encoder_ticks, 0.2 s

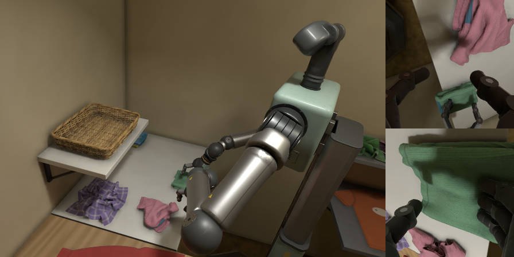R joints 11 25 -52 97 -20 -54 -120, 457 -28 849, 40 25 -88, -85 -25 -46, 70, tips 0 -44 145, 23 44 146, 0 43 147, -23 43 147. L joints 15 67 -61 134 -41 -55 -60, 333 222 954, 35 -11 -93, 94 7 34, 51, tips 0 35 145, 23 -102 129, 0 -33 147, -23 -102 129. Torso joints 934. Base. Camera 6 926 1833, 38 -76 -53, -85 -51 13
2169,2335,1453,3151,1817,1429,683,70,0,-44,145,23,44,146,0,43,147,-23,43,147,2222,2809,1352,3571,1584,1425,1364,51,0,35,145,23,-102,129,0,-33,147,-23,-102,129,934,0,0,2048

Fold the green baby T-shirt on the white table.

2169,2360,1420,3186,1873,1427,662,65,0,-40,145,23,40,147,0,39,147,-23,39,147,2222,2809,1352,3572,1583,1424,1364,51,0,35,145,23,-102,129,0,-34,146,-23,-102,129,934,0,0,2048
